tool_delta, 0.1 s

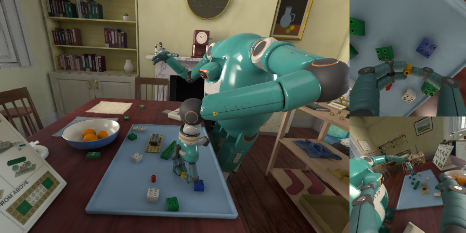R -55 52 1073, 13 11 -98, -95 28 -10, 126, tips 0 -75 146, 12 74 147, -12 74 147. L 48 382 439, -3 99 10, 47 11 -87, 6, tips 0 14 129, 12 -10 130, -12 -9 130. Base. Camera 427, 2 37 93, 100 -5 0

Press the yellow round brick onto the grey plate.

R500501500500500500500 L502447496500504500494t500496499i500503499m500503499 B500500500
